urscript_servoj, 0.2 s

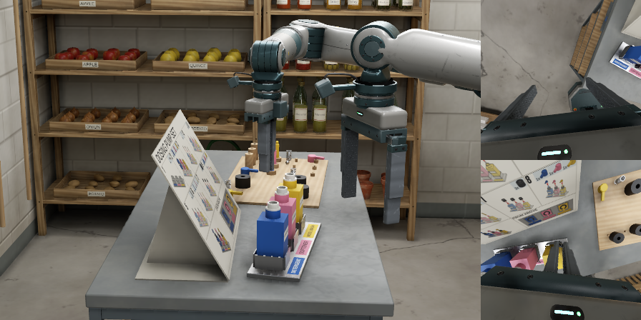R joints 99 46 -95 101 -84 90 -73, 612 -269 153, -1 0 -100, -79 -61 1, 10. L joints 107 42 -95 82 -79 98 -139, 675 311 254, 0 0 -100, 0 -100 0, 128. Torso joints 710. Base. Camera 1323 1401 679, -35 -90 -27, -93 36 0
servoj([1.7215, 0.8033, -1.6593, 1.7653, -1.4649, 1.5734, -1.2741]) # right
rq_move(234) # right
servoj([1.8639, 0.7347, -1.6515, 1.4374, -1.3723, 1.7139, -2.4330]) # left
rq_move(0) # left
set_torso([0.710])
set_base([0.000, 0.000, 0.0000])

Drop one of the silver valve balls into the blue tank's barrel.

servoj([1.7385, 0.6518, -1.6575, 1.6738, -1.4400, 1.5692, -1.2163]) # right
rq_move(255) # right
servoj([1.8632, 0.7357, -1.6513, 1.4385, -1.3722, 1.7128, -2.4328]) # left
set_base([0.000, 0.000, 0.0005])
